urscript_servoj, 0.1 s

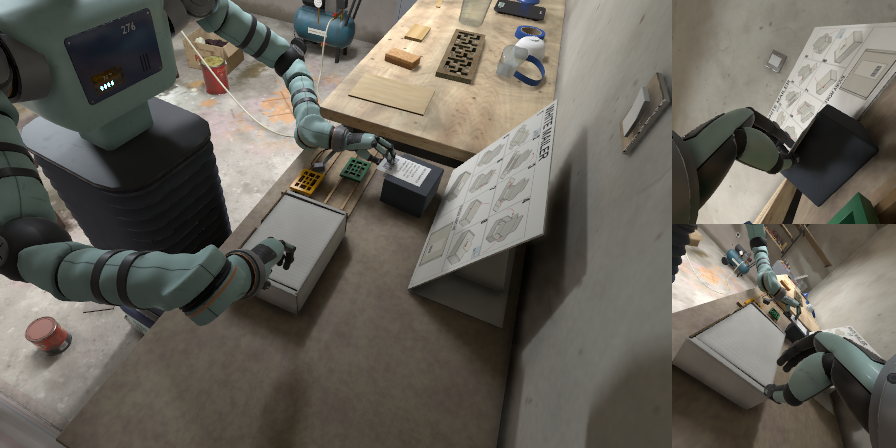R joints 58 37 -20 63 128 -107 -32, 573 -174 134, 0 21 -98, 3 98 21, 30, tips 13 18 104, 17 61 105, 3 61 105. L joints 33 47 -48 101 -22 -74 107, 595 267 78, 76 29 -59, -61 1 -79, 6, tips 13 -29 105, 18 -48 106, 3 -46 106. Torso joints 272. Base. Camera 810 -451 665, -28 60 -75, 87 49 6
servoj([1.0161, 0.6374, -0.3530, 1.0967, 2.2283, -1.8689, -0.5627]) # right
rq_move(161) # right
set_thumb([0.013, 0.018, 0.104]) # right
set_index([0.017, 0.061, 0.105]) # right
set_middle([0.003, 0.061, 0.105]) # right
servoj([0.5729, 0.8178, -0.8457, 1.7658, -0.3788, -1.2941, 1.8600]) # left
rq_move(235) # left
set_thumb([0.013, -0.029, 0.105]) # left
set_index([0.018, -0.048, 0.106]) # left
set_middle([0.003, -0.046, 0.106]) # left
set_torso([0.272])
set_base([0.000, 0.000, 0.0000])

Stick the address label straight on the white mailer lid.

servoj([1.0176, 0.6361, -0.3534, 1.0930, 2.2279, -1.8693, -0.5641]) # right
rq_move(159) # right
set_middle([0.004, 0.061, 0.105]) # right
servoj([0.5737, 0.8173, -0.8462, 1.7632, -0.3788, -1.2925, 1.8604]) # left
rq_move(255) # left
set_thumb([0.013, -0.033, 0.105]) # left
set_index([0.018, -0.047, 0.105]) # left
set_middle([0.003, -0.043, 0.105]) # left
set_base([0.000, 0.000, 0.0002])
